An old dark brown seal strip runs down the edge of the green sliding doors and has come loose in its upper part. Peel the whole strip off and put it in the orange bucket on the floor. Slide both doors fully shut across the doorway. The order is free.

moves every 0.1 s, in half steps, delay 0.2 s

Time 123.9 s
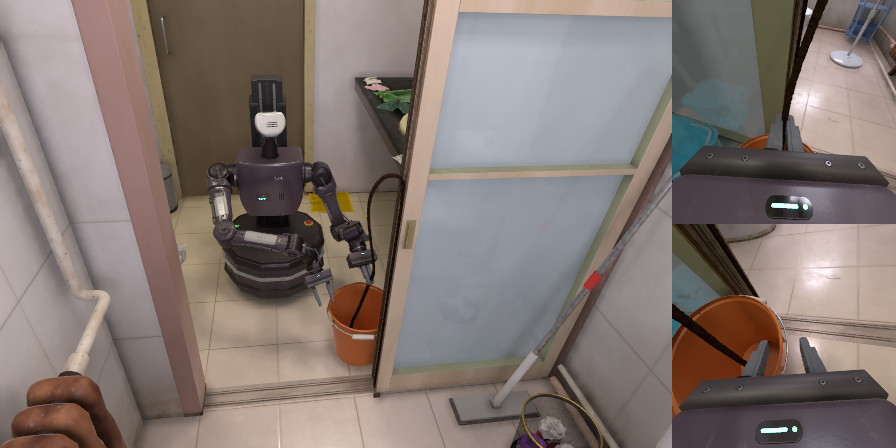C534 R509813564537570439409514460044e403760609 L548776559533547418407500463004e521799678

R517536486
R514536488
R511534488
R509532489
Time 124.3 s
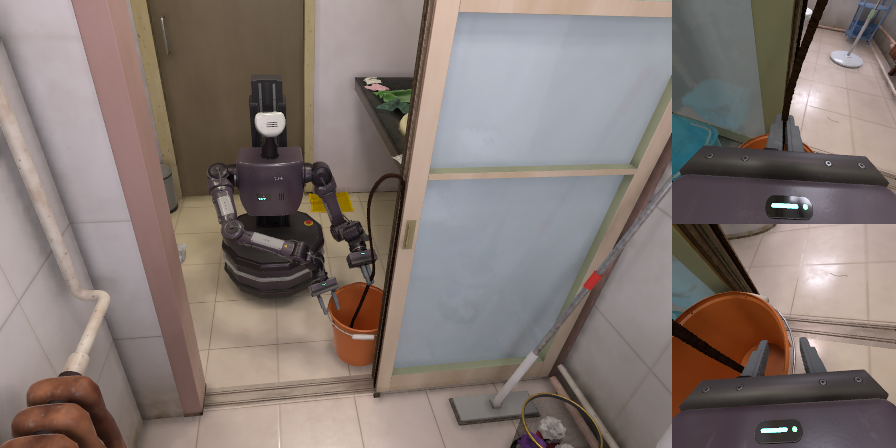C534 R513821561537570439409514460044e409760611 L548776559533547418407500463004e521799678

R508528490
R506524491
R504516495
R502508496
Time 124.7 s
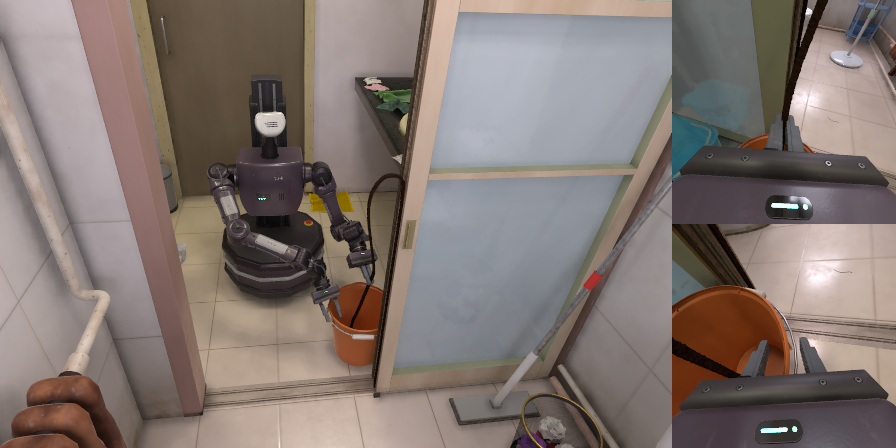C534 R515828558537570439409514460044e413761614 L548776559533547418407500463004e521799678

hold
hold
hold
R498498501
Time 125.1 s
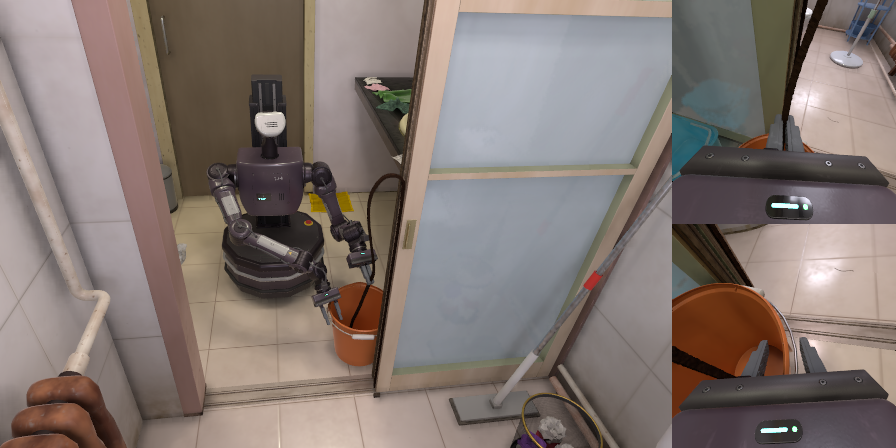C534 R515829557537570439409514460044e414761615 L548776559533547418407500463004e521799678

hold
hold
hold
R500498500500500500494
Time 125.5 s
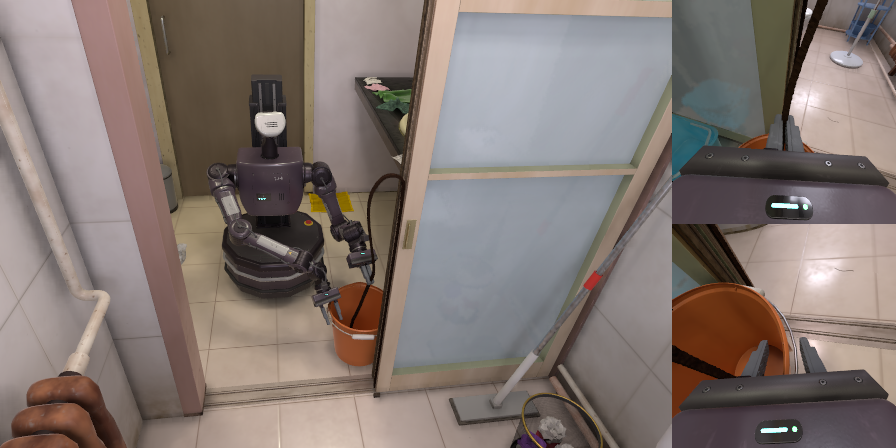C534 R515829557537570439409514460044e414761614 L548776559533547418407500463004e521799678

hold
hold
hold
R498498501500500500494
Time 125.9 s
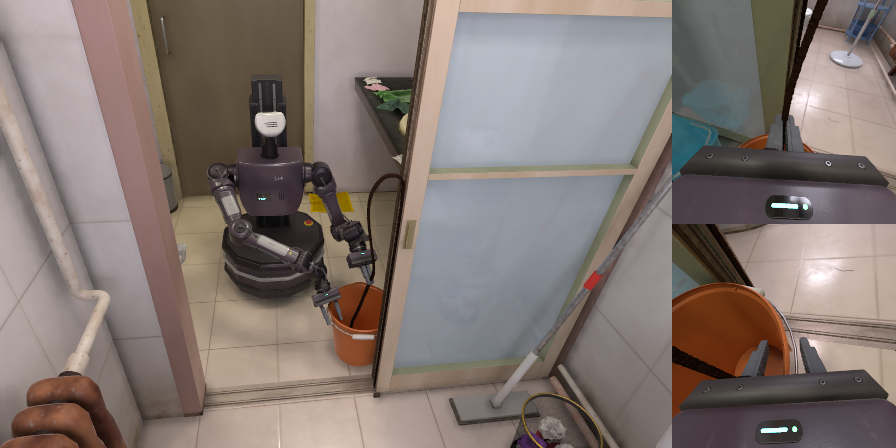C534 R515829557537570439409514460038e414761615 L548776559533547418407500463004e521799678

hold
R499498503500498500494
hold
R500496500499500498494
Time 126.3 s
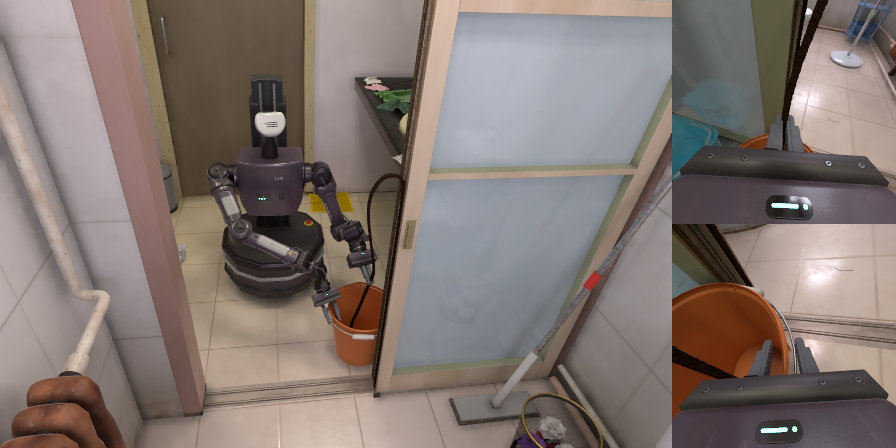C534 R515829557537570439409514460026e414761614 L548776559533547418407500463004e521799678

hold
R500498500500500500494
hold
R500498500500502500494
